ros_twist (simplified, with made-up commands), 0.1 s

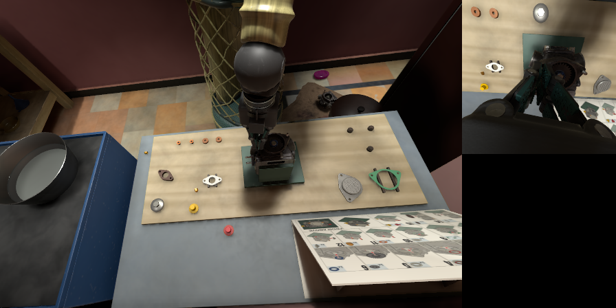R 593 -597 179, 0 0 -100, 85 52 0, 4. Camera 785 -843 670, -39 29 -87, 74 67 -10

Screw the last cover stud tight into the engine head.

twist: {linear: {x: -0.027, y: -0.008, z: 0.002}, angular: {x: 0.03, y: -0.03, z: -2.05}}
gripper: {position: 0.000}
